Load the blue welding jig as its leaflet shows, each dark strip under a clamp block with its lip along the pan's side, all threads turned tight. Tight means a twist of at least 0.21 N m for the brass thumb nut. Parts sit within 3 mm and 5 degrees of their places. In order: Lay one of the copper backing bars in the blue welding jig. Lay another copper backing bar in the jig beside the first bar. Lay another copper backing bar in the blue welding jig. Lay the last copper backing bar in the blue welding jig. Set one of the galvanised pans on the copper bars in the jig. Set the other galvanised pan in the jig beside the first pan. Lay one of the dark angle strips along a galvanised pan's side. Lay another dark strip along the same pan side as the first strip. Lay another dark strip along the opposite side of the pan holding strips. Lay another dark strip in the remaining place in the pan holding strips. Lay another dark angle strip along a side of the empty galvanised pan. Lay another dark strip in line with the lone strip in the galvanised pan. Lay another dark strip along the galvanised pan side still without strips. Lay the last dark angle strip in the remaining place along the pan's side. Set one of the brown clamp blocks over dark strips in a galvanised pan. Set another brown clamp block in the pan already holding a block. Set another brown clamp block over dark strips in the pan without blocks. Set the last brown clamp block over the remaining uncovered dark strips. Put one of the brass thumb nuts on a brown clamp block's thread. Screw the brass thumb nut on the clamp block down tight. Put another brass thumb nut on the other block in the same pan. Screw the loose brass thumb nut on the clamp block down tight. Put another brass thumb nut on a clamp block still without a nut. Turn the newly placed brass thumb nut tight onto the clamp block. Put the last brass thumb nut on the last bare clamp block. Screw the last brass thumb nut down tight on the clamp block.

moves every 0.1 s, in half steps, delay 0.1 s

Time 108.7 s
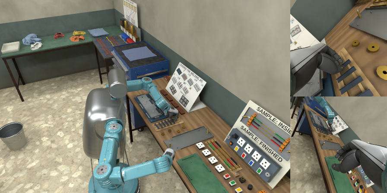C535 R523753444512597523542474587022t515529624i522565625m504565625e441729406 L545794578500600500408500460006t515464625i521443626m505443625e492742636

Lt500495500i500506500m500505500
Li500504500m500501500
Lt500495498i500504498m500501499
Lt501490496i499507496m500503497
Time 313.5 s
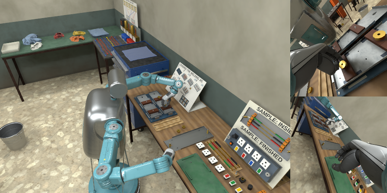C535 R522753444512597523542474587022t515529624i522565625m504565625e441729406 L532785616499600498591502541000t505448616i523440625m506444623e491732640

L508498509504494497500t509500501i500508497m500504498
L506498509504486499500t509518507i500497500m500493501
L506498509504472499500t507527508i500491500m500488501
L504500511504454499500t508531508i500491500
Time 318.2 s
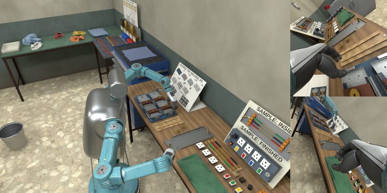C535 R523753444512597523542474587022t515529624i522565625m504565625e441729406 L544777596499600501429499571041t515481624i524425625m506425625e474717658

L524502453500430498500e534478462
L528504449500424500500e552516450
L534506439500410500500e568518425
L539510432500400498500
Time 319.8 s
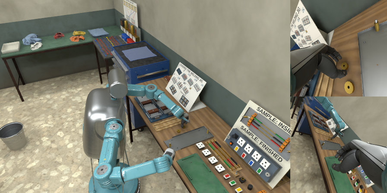C535 R523753444512597523542474587022t515529624i522565625m504565625e441729406 L563791562500600500447500415041t515481624i524425625m506425625e501734594

L500512500500502500500
L500524500500504500500e499526506
L500530500e499530504
L500526500e498522500
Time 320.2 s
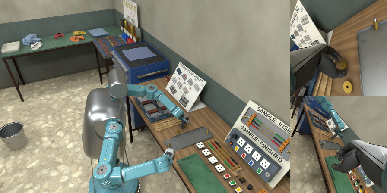C535 R523753444512597523542474587022t515529624i522565625m504565625e441729406 L563795561500600500446500416041t515481624i524425625m506425625e501738594

L502514500
hold
hold
hold
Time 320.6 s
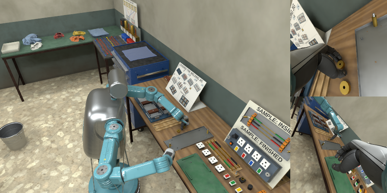C535 R523753444512597523542474587022t515529624i522565625m504565625e441729406 L563797561500600500446500416041t515481624i524425625m506425625e501739594

Lt500495500i500505500m500505500
hold
Lt500495500i500505500m500505500
Lt500496500i500505500m500505500
Lt500496500i500505500m500505500
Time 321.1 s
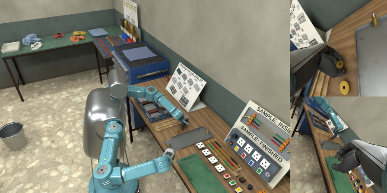C535 R523753444512597523542474587022t515529624i522565625m504565625e441729406 L563797561500600500446500416030t515476624i524431625m506431625e501739594

Lt500496500i500505500m500505500
Lt500496500i500505500m500505500
Lt500496500i500505500m500505500
Lt500499500i500501500m501500500
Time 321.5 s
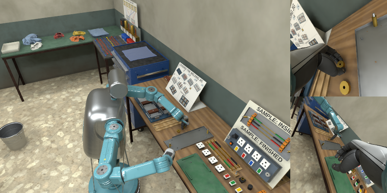C535 R523753444512597523542474587022t515529624i522565625m504565625e441729406 L563797561500600500446500416022t516473625i524436626m506436626e501739594

Lt500489497i499504498m500504498
Lt502479493i498509497m500509496
Lt502473490i498513495m499512494
L500488500
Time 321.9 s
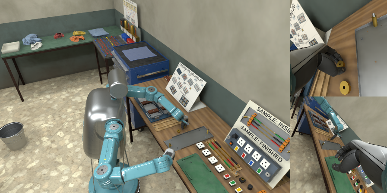C535 R523753444512597523542474587022t515529624i522565625m504565625e441729406 L563797561500600500446500416019t516470624i524437625m506436625e501739594

L500466500t502475491i498514495m499514494
L500438500i498513496
L500414500
L495402509
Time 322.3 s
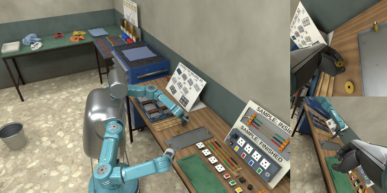C535 R523753444512597523542474587022t515529624i522565625m504565625e441729406 L563786561500600500446500416018t516470624i524438625m506437625e501733595

L485400521500496500500e499442529
L469416544500490500500e499444551
L449440572500482500500e492440583
L435470594500478500500e483434600
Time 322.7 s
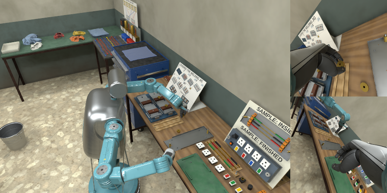C535 R523753444512597523542474587022t515529624i522565625m504565625e441729406 L557768570501600500452500412018t516470624i524438625m506437625e500721606

L428490604500476502500e469428603
L426502604500476502500e459430594
L430510601500476502500e457438580
L440514585500478502500e457448560
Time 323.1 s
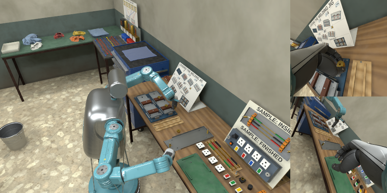C535 R523753444512597523542474587022t515529624i522565625m504565625e441729406 L542768591501600500467501406018t516470624i524438625m506437625e493707626

L456514560499484504500e468464540
L475510535
L491502516500496502500
hold
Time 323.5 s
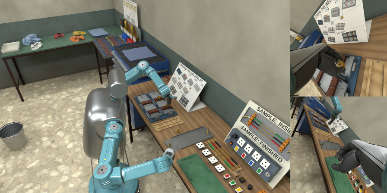C535 R523753444512597523542474587022t515529624i522565625m504565625e441729406 L535769600500600500474500403018t516470624i524438625m506437625e488702632

hold
hold
B500499501
B501492511
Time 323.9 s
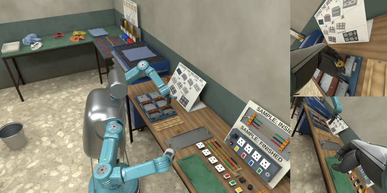C535 R523753444512597523542474587022t515529624i522565625m504565625e441729406 L535769600500600500474500403018t516470624i524438625m506437625e488702632

B503481528
B506469545
B508460555
B508458558
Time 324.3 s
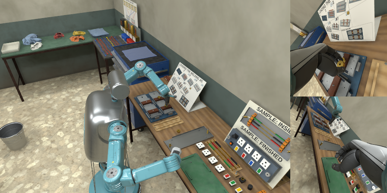C535 R537753447509597524532474591022t515529624i522565625m504565625e461729400 L531769603500600500486500401018t516470624i524438625m506437625e480702629

B507462554
B505472542
B503485523
hold
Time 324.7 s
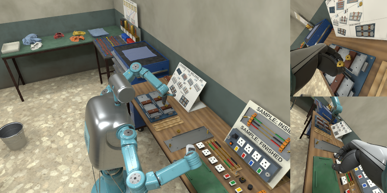C535 R553754452505597525520474595022t515529624i522565625m504565625e483729395 L527769606500600500499500400018t516470624i524438625m506437625e473702625

hold
hold
hold
hold
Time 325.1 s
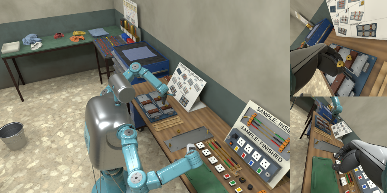C535 R552753452506597525520474594022t515529624i522565625m504565625e482729395 L527769606500600500499500400018t516470624i524438625m506437625e473702626

hold
L482496515500496500500
L463492533500490500500
L436488555500484500500t502474490m500512495
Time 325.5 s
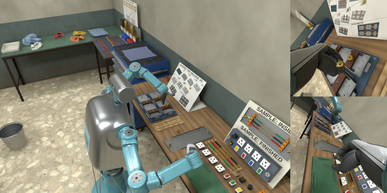C535 R552753452506597525520474594022t515529624i522565625m504565625e482729395 L523769609500600500502500400018t516470624i524438625m506437625e470702629

L417488573500480500500
L407490583500476500500e413498563
L403498584500474502500e407504561
L406514579500476502500e410514554
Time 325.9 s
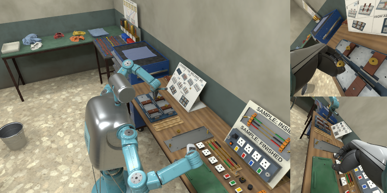C535 R552753452506597525520474594022t515529624i522565625m504565625e482729395 L504767625500600500518500402018t516470624i524438625m506436625e452702642

L417530571500478502500
L440548553500484502500
L465560530500490502500
L484556515
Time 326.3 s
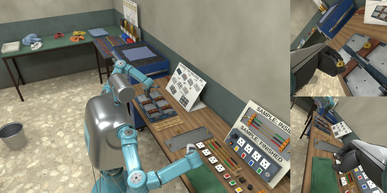C535 R552753452506597525520474594022t515529624i522565625m504565625e482729395 L491776637500600500530500404018t516470624i524438625m506436625e440708649

L495544505
L498524500
hold
hold
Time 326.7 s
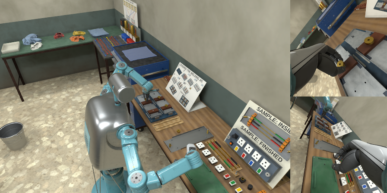C535 R552753452506597525520474595022t515529624i522565625m504565625e482729395 L490782637500600500530500405018t516470624i524438625m506436625e441711650

L502506500
L504514499502500500500
L504516499
L502514500
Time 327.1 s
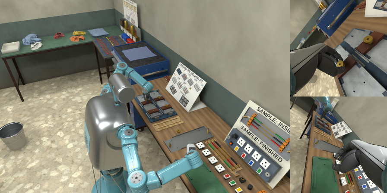C535 R552753452506597525520474595022t515529624i522565625m504565625e482729395 L491784637500600501530501405018t516470624i524438625m506436625e442712650

hold
hold
hold
L500502500500548500500t503472489i497515495m500514494e465498510
L500502498500598500500t503470487i497516494m500516493
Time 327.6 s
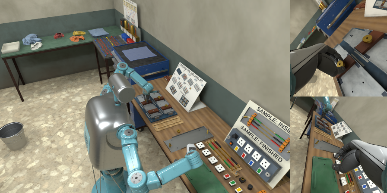C535 R552753452506597525520474594022t515529624i522565625m504565625e482729395 L491785637500600501527501404018t515470624i524438625m506436625e440712650

L497502496498620498500t503469487e378556535
Re502504500 L498502498498622498500i497516494e355586529
L498502498500618498500
L498502498502614498500
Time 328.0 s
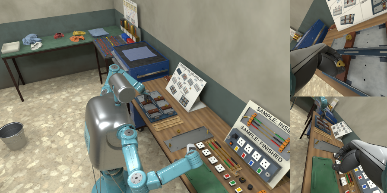C535 R552753452506597525520474594022t515529624i522565625m504565625e482730395 L491785637500600500446500416017t516470624i524438625m507436625e413725655

L498502498502606498500
L498502500500600498500
L498502500500594500500
L498502500500592500500
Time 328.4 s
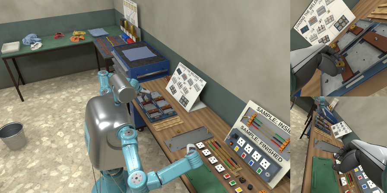C535 R552753452506597525520474594022t515529624i522565625m504565625e482730395 L491785637501600500403501475017t516470624i524438625m507436625e396733652

L498502500498590498500
L498502500498590498500
L498502502500592500500
L498502502500594500500
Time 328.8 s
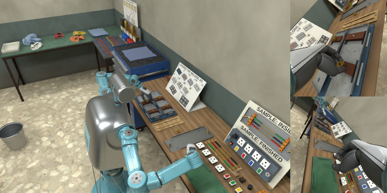C535 R552753452506597525520474594022t515529624i522565625m504565625e482730395 L490785637501600500408501539017t516470624i524438625m507436625e399732653

L500502502500604500500
L500502502500614500500
L500502502500620500500e613468507
L500502502500622500500
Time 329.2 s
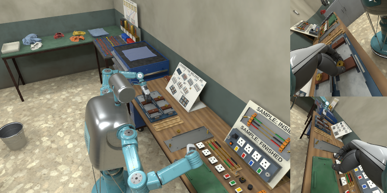C535 R552753452506597525520474595022t515529624i522565625m504565625e482729395 L490785637501600499462501592017t516470624i524438625m507436625e418726656

L502502502502622502500
L502502500502622502500e613490483
L502502500502622500500e600484477
L502502500502622500500e583480474
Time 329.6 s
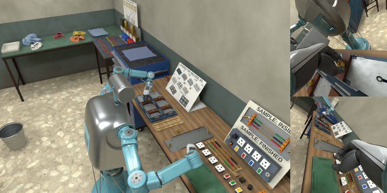C535 R552753452506597525520474595022t515529624i522565625m504565625e482730395 L490785637500600498547501588017t516470624i524438625m507436625e440723653

L500502500502620500500
L502502500502620502500e551484477
L502502500502608502500
L502502500502592500500
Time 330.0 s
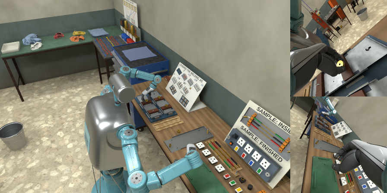C535 R552753452506597525520474595022t515529624i522565625m504565625e482729395 L491785637499600499598501522017t516470624i524438625m507436625e451720648

L500502500502556500500
L500502500502522500500
hold
hold
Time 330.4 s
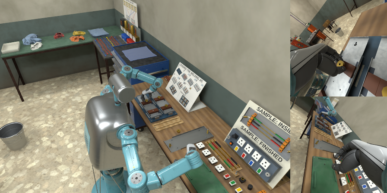C535 R552753452506597525520474594022t515529624i522565625m504565625e482729395 L491785637498600500599501488017t517470624i524438625m507436625e451720648

L500500500502496500500t501482494i498509497m499509496
L500498500502488500500t500498500i500501500m500501500
L500498500500476498500t500501500i500499500m500499500e498496500
L500500500500458498500t500501500i500499500m500499500
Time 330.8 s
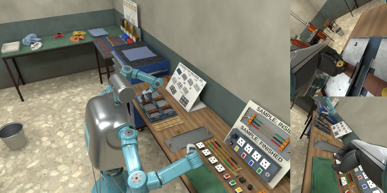C535 R552753452506597525520474595022t515529624i522565625m504565625e482729395 L491785637498600500600502494020t516472624i524437626m507435625e451719648

L500500500502426500500t500501500i500498500m500498500
L500500500500398500500t501502500i500498500e476508512
L500498502500384500500t500504500i499495500m500495500
L500498502500380500500t500504500m500497500
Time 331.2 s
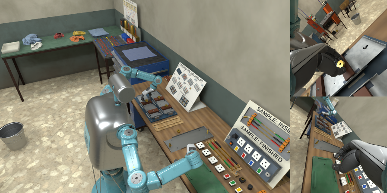C535 R552753452506597525520474594022t515529624i522565625m504565625e482729395 L491785637499600500587501550025t516474624i524434626m507433626e446721650

L500498500500380500500t499502500e425512525
L500498500500382500500
L498498500500382498500e398508519
L498498500500380498500
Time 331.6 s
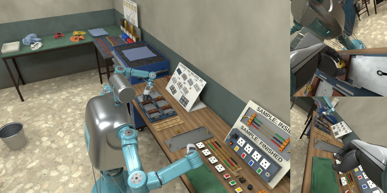C535 R552753452506597525520474594022t515529624i522565625m504565625e482730395 L491785637499600500517500598031t516477624i523430626m507430626e428723655

L498498500500380498500
L498500500500382500500
L500498498500390498500
L500498498500396498500
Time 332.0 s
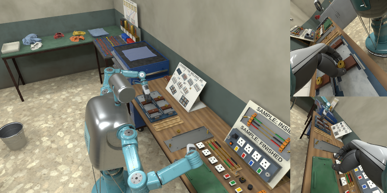C535 R552753452506597525520474594022t515529624i522565625m504565625e482730395 L491785638499600500436499577031t515477624i523430626m507430626e406729654

L500498498500404498500
L500498498500408498500
L500498498500410498500
L500498498500410500500
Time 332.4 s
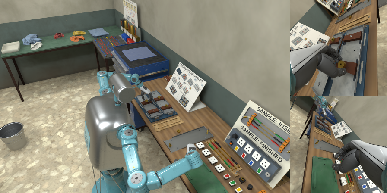C535 R552753452506597525520474594022t515529624i522565625m504565625e482730395 L491784637500600500402500518031t515477624i523430626m507430626e396733652

L500500500500408500500
L502500500500406500500
L502498500500402500500
L502500500500396500500e596460518
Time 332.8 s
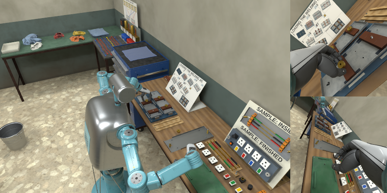C535 R552753452506597525520474595022t515529624i522565625m504565625e482730395 L490784637500600500411500454031t515477624i523430626m507430626e403730654

L502502500500388500500
L500500502500384500500e632452502
L500500502500394502500
L500498502503412504500e597474487
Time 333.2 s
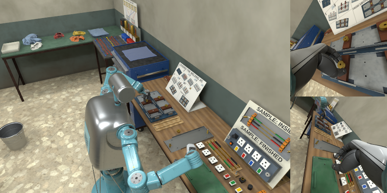C535 R552753452506597525520474595022t515529624i522565625m504565625e482730395 L491784637501600499471499404031t515477624i523430626m507430626e427722655

L500500498501448504500
L500500498500480502500
hold
hold
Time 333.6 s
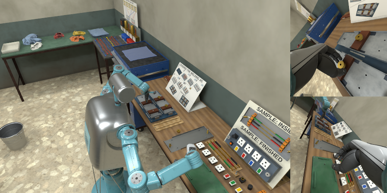C535 R552753452506597525520474595022t515529624i522565625m504565625e482730395 L491784637500600500503500400031t515477624i523430626m507430626e434720654

hold
Lt500494500i500506500m500506500
hold
Lt500495500i500507500m500506500
Lt500495500i500502499m500501499
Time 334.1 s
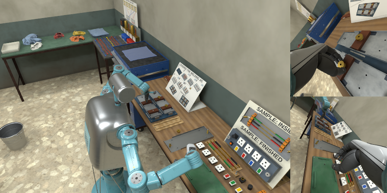C535 R552753452506597525520474595022t515529624i522565625m504565625e482730395 L491784637500600500503500400022t515472625i524435626m507435626e434720654

Lt501489497i499507498m499507497
Lt502477492i498512496m499512495
Lt502475491i498514496m499514495
Lt502478492i499512496m500512495
L500500500500524500500t502478492i498513496m500513495
L500500500500568500500
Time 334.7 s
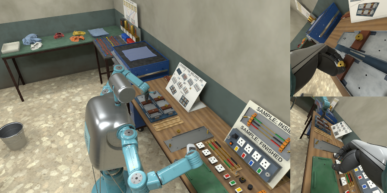C535 R552753452506597525520474594022t515529624i522565625m504565625e482730395 L491784637500600500496500400018t516470624i524437625m507436625e433721654

L498500500500602498500i498512496e390522511
L498500500500614498500t501476491
L500500500500612500500t501473489i498514495m499514494
L500500500500608500500t501470487i497516494m499516493
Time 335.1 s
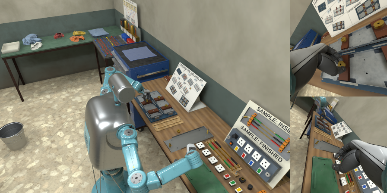C535 R552753452506597525520474594022t515529624i522565625m504565625e482729395 L491784637499600500428499431018t517470624i524437625m507436625e409727655

L500500500500604498500t501469487m498517493
L500500500500598498500
L500500500500594498500
L500500502500592500500
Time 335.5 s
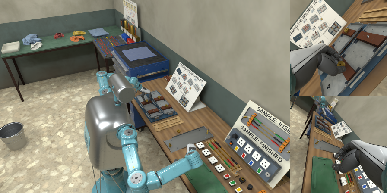C535 R552753452506597525520474594022t515529624i522565625m504565625e482729395 L491784637499600500400499495017t517469624i523438625m505437625e396732652

L500500502500592500500
L500500502500594500500
L500500502500598500500
L502500502500604500500e574472516
